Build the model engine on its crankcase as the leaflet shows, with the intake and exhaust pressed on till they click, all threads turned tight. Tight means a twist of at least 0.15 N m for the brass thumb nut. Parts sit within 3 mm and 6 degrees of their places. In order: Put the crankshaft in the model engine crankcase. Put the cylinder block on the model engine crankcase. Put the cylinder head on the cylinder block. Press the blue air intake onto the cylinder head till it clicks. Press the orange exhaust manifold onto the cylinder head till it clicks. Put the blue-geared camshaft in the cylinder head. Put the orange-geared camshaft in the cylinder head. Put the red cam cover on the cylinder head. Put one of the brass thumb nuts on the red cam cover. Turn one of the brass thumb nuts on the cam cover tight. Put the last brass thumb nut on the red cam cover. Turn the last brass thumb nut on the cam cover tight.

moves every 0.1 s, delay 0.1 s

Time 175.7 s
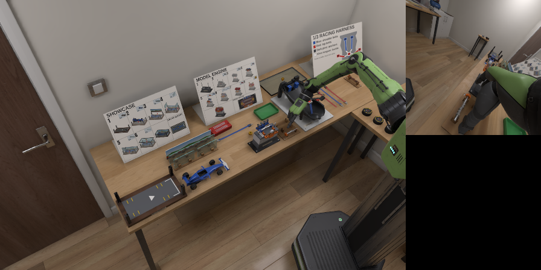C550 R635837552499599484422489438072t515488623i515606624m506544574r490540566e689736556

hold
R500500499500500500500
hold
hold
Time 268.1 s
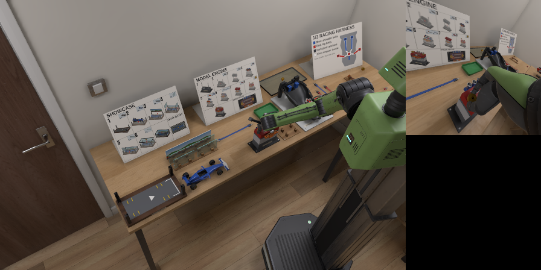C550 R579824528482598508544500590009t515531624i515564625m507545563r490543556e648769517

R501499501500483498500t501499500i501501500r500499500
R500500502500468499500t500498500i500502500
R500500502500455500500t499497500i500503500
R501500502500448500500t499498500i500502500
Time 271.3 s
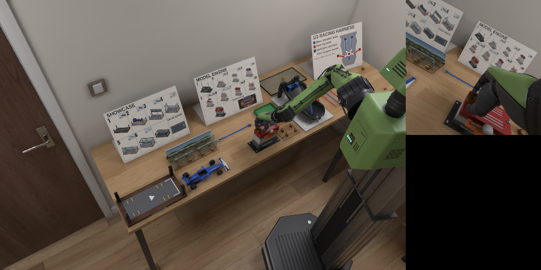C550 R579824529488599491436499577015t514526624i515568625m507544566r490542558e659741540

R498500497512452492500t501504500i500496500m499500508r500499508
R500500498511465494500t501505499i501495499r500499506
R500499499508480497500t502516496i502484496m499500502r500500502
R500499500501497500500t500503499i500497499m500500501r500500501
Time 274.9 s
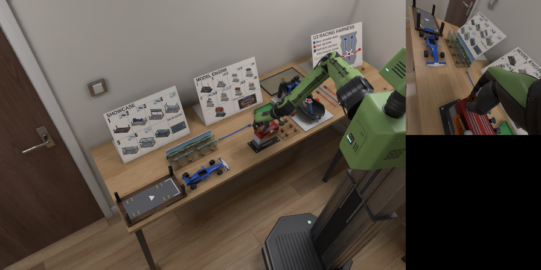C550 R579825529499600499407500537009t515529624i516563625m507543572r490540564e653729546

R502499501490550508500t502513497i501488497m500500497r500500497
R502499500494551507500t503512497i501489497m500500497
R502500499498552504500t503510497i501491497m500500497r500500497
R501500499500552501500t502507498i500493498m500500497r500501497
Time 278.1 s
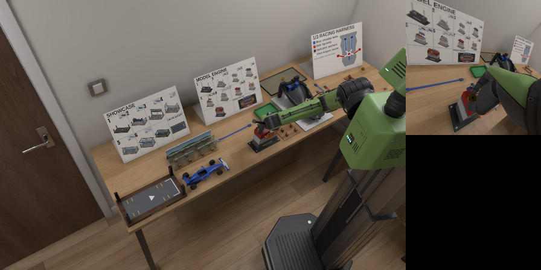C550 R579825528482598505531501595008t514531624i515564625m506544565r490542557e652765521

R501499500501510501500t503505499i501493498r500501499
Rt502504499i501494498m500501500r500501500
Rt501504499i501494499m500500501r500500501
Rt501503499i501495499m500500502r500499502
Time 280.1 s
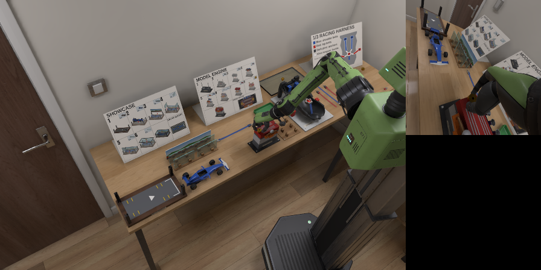C550 R579825528500600502404500528010t516529624i515564625m507543573r490540565e653728546

R502500503488543507500t502521493i503479492
R503500502490550508500t502517495i502483494m500500497r500500497
R503500500494552507500t503516495i502485495m500500497r500500497
R502500499498552504500m500500497
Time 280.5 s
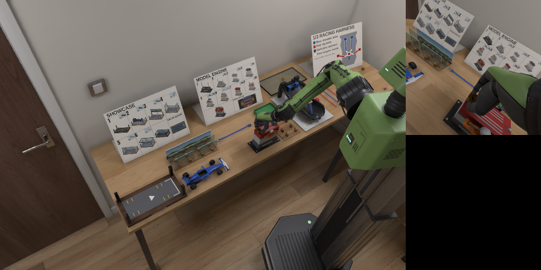C550 R579825529487599491440500580008t515530624i515562625m507543570r490541561e658737542

R501499499500552501500t502514496i502486496m500500497r500501497
R500499499500553499500t501513496i502487496m500500497
R500499498500550499500t501510498i502490497m500500497r500501497
R500499498500537500500t501510498m500500497r500501498
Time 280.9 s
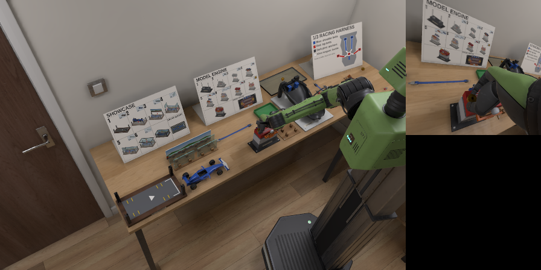C550 R579825529481598501506500600009t515530624i515562625m507544566r490541558e656761525

R501499499501521501500t502507499i501492498
R501499500500503500500t501502499i500496499m500500501r500500501
R501500501500486499500t500499500i499500500m500500502
R501500502500468499500t500497500i500501500
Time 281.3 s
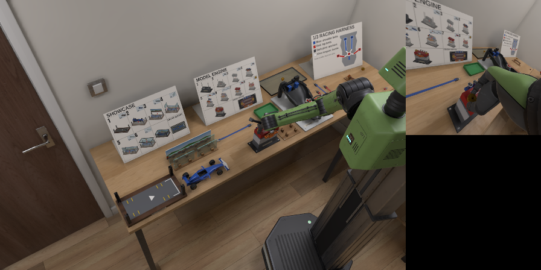C550 R579825528482598507537500593009t515530624i516565625m507543564r490542557e649768518

R500500502500454499500t500497500i500502500
R500500502501448500500t499497500i500502500
R500500501500447501500
R499500500501447498500t500499500i500502500m500500501r500499501
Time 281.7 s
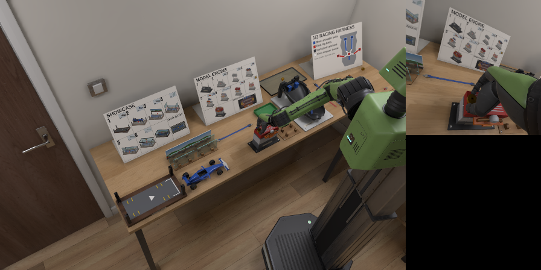C550 R579825529483598495471499596015t515526624i515567625m507544566r490542557e659754530

R498500498504447494500m500500502r500499502
R497500497508448492500m500500505r500499505
R498499497512451492500t501504500i500496500m499500508r500499508
R499499498511464495500i500495499r500499506
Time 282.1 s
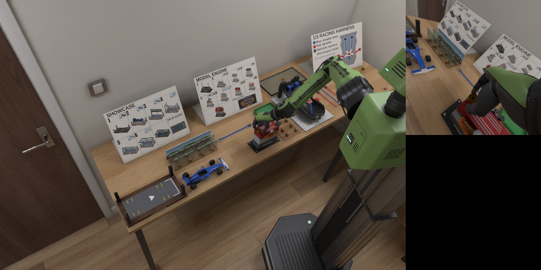C550 R579825528497600496412500548015t515525624i515568625m507543569r490541561e656733544

R500499499507481497500t502516496i502484495m500500501r500500501
R500500500501498500500t500503499i500496499m500500501r500500501
R500500501495512502500t500511497i501488497m500500498r500501499
R501500502490529504500t501520493i503480493m500500497r500500497
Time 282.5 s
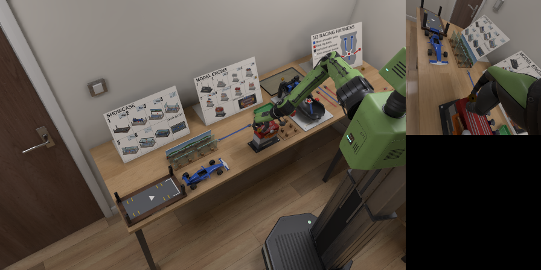C550 R579825528500600502404500528010t516529624i516564625m506543573r490540565e653729546

R502500502488543507500t502525491i504476490r500500497
R502500501490550508500t502521493i503480493m500500497r500500497
R503499500494551507500t502516495i502485495m500500497r500500497
R502499499498552504500t503516495m500500497
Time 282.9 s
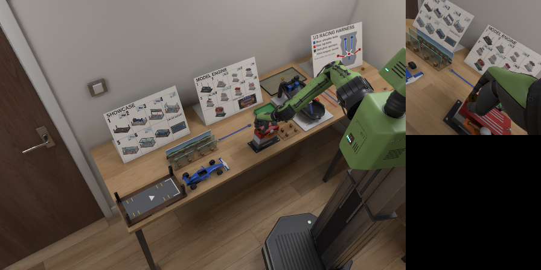C550 R579825529487599491441500581008t514530624i515562625m506543569r490540562e658738542

R501500499500552500500t503515496m500500497r500501497
R500499499500553499500t502511497i502489497m500500497r500501497
R500499498500550500500m500500497
R500499498500537500500t502510497i502490497r500501498
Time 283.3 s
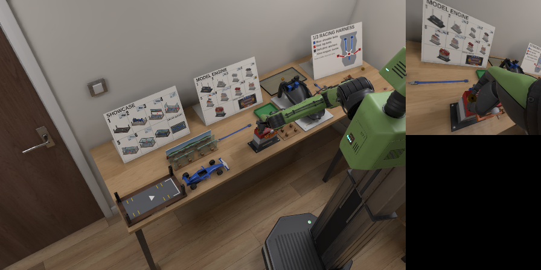C550 R579825529482598502516501599008t515530624i515563625m507543565r490541558e656761525

R501499499501522501500t502508498i501490497m500501498
R501499500501510501500t502507499i501490497r500501499
Rt502508498i501489496m500501499r500501499
Rt502509498i502488497
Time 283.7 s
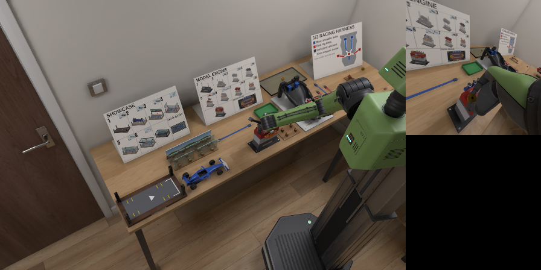C550 R579825528482598508544500590009t515530624i516564625m507544563r490542556e648769517

Ri501489497
R500500500500498499500t501507498i501492498
R500500500500492499500t500502499i500497499
R500500501499483498500t500499500i500501500
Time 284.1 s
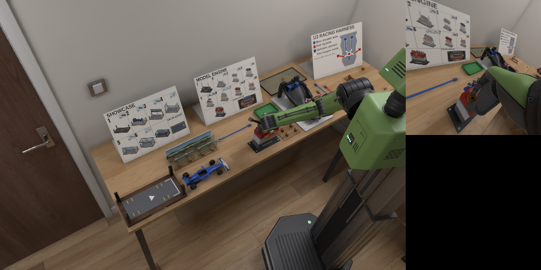C550 R579825528482598508542500591009t515530624i515564625m507545563r490543556e648769517

R500499502500468499500t500498500i500502500
R500499502500454500500t499497500i500502500
R501500502500448501500i500502500
R500500501500447501500t500499500i500501500
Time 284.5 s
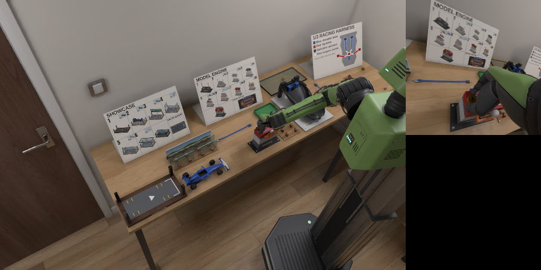C550 R579825529482598498490500599014t515527624i515566625m507545563r490543556e656760526

R499500500501447497500t500499500m500500501r500499501
R497500499504448494500
R497500498508449492500t500499500i500501500m500499505r500499505
R498500497511452492500t500503500i500497500m500499511r500498510
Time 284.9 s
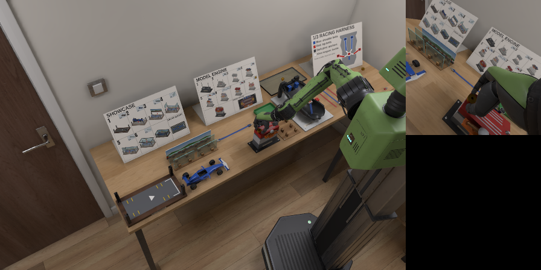C550 R579825529493599492423499563015t515526624i515567625m507545564r490542556e657736542

R499500498510465495500
R500500499507481498500t500504500
R501500500501497500500i500497499m500500501r500500501
R500500501495512502500t501511497i502488496m500500498r500500498
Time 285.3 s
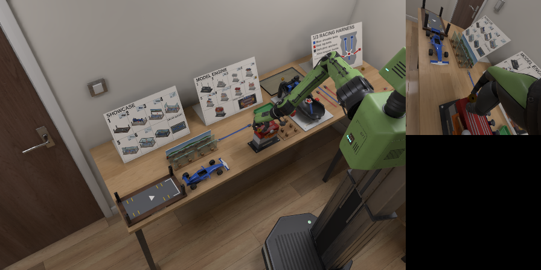C550 R579825528501600504403500524011t515528624i515565625m507543574r490540566e653728546

R500500502491529504500t501511497m500500497r500500497
R502499502488543507500m500500497r500500497
R503499501490550508500t502513497i501489497m500500497r500500497
R502500500494551507500t502515496i501486496m500500497r500500497
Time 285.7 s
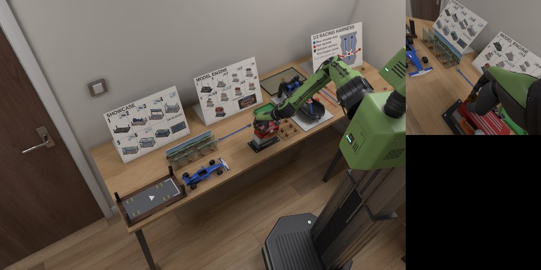C550 R579825529491599491426500567009t515529624i516563624m507543571r490540563e656733544

R501499499498552504500t503518495i502484495m500500497r500500497
R501499499500553500500t503518494i503483494m500500497r500500497
R500499499500553499500t502515495i502485495m500500497r500501497
R500499498500549499500t502513496i501487496m500500497r500501497
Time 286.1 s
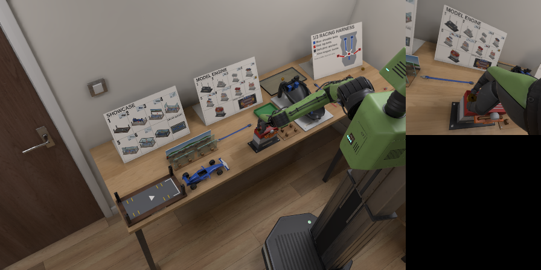C550 R579825529481598499496501600008t515530624i516563625m507544567r490540559e659756529

R500499498501537500500m500500497
R501499499501521501500t502509498i501490497
R501499500500503500500t501502500i501496499m500500501r500500501
R501499501500487498500t499499500i501500500
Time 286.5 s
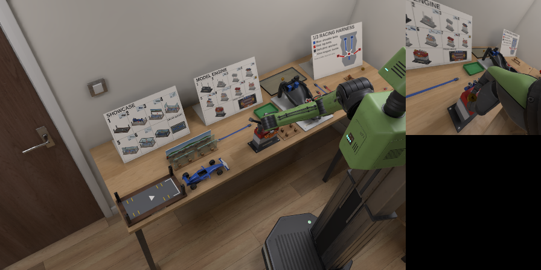C550 R579825528482598508541501591008t515531624i515564625m507544564r490541557e649768518

R501499503500468498500t499497500i500501500
R500500503500453499500t499496500i500502500m500500501
R500500502500447501500
R500500502500447501500
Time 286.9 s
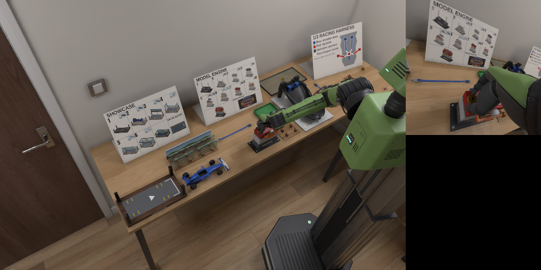C550 R579825529482598499491500600013t514527624i515566625m507544566r490541558e656760526

R500500500501446497500t500499500i500501500m500500502r500499503
R498500499504446494500
R497500498508448492500i500501500m500500504r500499504
R498500497511452492500t501504500i500496500m499500507r500500506
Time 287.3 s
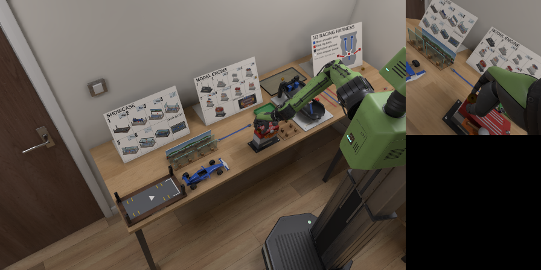C550 R579825529493599492423499563015t514526624i515568625m507543568r490540560e657737542

R500499498510464495500i500495499
R500499499507480497500t502516496i502484495m500500501r500500501
R500500500501497500500t500504499i500496499m500500501r500500501
R500500501495512502500t500511497i501488497m500500498r500500498
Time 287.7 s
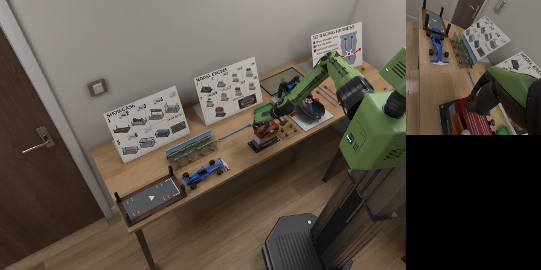C550 R579825528501600503403500524009t516530624i516564625m506543573r490540565e652728547

R501500502491530504500t501520493i503480493m500500497r500500497
R502500502488544507500t502523492i504477492
R502500501490549508500i504479492m500500497r500500497
R502500500494551507500t504520494i503481493m500500497r500500497
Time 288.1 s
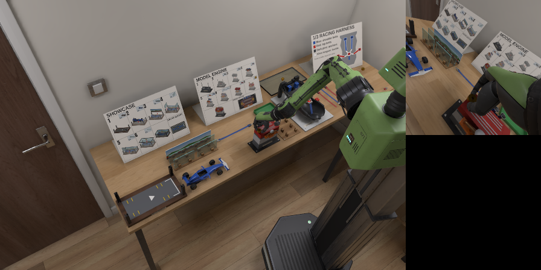C550 R579825529491599491426500568008t513530624i516562625m506543570r490540562e656733544

R502499499498552503500t504517495i501484495m500500497
R501499499500552500500t505515496i501487496m500500497r500501497
R500499499500552499500t504513496i501488496m500500497r500501497
R500500498500550499500t503509498i501491497m500500497
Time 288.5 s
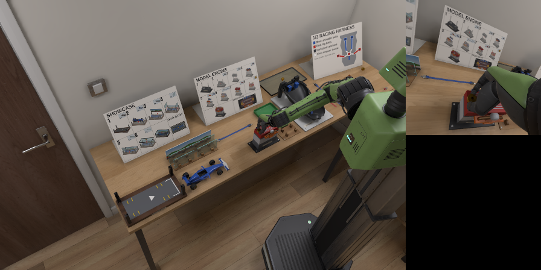C550 R579825529481598499496500600008t514530624i516563625m506543566r490541558e659756529

R500500498501537500500t503507499i500493498r500501498
R500499499501522501500t502505499i500493498m500501498
R501499500501510501500t502505499i501491498r500502499
Ri501492498m500501499
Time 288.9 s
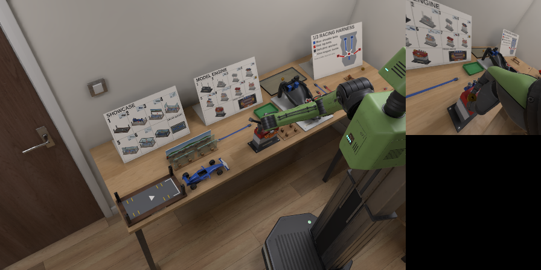C550 R579825528482598508543500590009t515531624i515565625m507544563r490542556e649768517

Rm500501500
Rt501505499
R500500500500498499500t501504499i500495499
R500500501500493499500t500501500i500498500
R500500501499484499500t500499500i500501500m500499500
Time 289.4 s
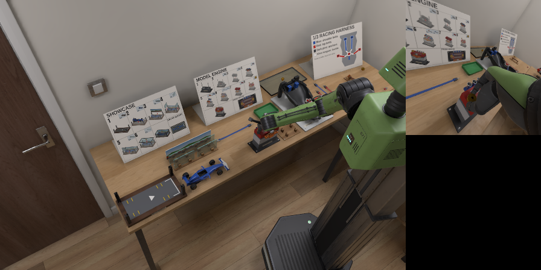C550 R579825528483598508543500590010t515530624i516564625m507545563r490543556e648769517

R500500502499468499500t500498500i500502500
R500500502500455499500t500497500i500503500
R500500502500449500500i500503500
R500500501500447501500t500498500
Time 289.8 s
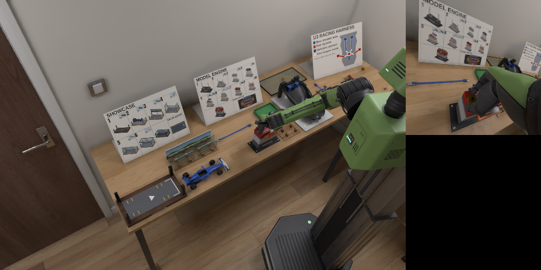C550 R579825529482598502509500600013t516527624i515566626m507544563r490543556e656760526

R499500500501447498500
R498500498503448495500
R497500498508448492500m500499505r500498504
R498499498511452492500t500505500i500495500m500499511r500497510
